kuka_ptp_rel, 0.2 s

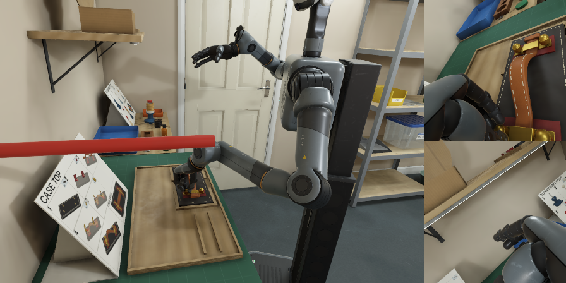R joints 9 81 21 136 -103 52 -75, 461 -119 1330, 35 85 -40, 91 -40 -5, 96, tips 17 -13 122, 29 106 123, 6 107 125, -18 107 121. L joints -6 44 -30 123 23 -56 17, 454 184 874, -1 1 -100, -88 47 1, 9, tips 17 -34 124, 25 -59 125, 6 -60 125, -13 -40 66. Torso joints 752. Base. Camera 218 1036 1440, 15 -91 -38, -98 -19 5

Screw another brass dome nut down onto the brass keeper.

R: PTP_REL {A1 0.27, A2 0.17, A3 -0.38, A4 -0.14, A5 -0.05, A6 -0.13, A7 0.08}
L: PTP_REL {A1 2.97, A2 4.81, A3 -1.13, A4 -0.92, A5 10.21, A6 3.43, A7 -9.34}
L: GRIP(0.0)
L: SET_thumb({thumb_x 0.0, thumb_y -1.0, thumb_z 0.0})
L: SET_index({index_x -0.5, index_y 1.0, index_z 0.1})
